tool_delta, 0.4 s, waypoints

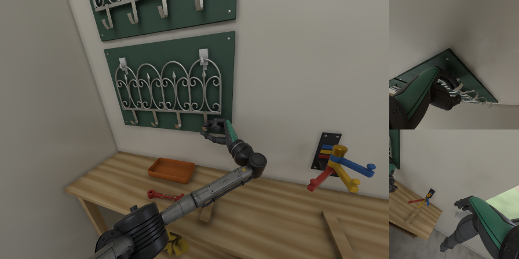R 441 -95 96, 0 100 0, 35 0 94, 96, tips 15 -12 123, 21 106 124, 4 106 125, -13 107 122, -28 104 102. L 26 238 516, -90 -5 43, -41 44 -80, 19, tips 15 -29 124, 24 -64 126, 6 -64 125, -10 -40 66, -22 -40 59. Base. Head 21 14. Camera 468, -3 41 91, 100 7 0

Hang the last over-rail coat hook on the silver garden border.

R500500500 L492519470492501504501t500499500i500500500m500500500l501501501 B500500500 E500500
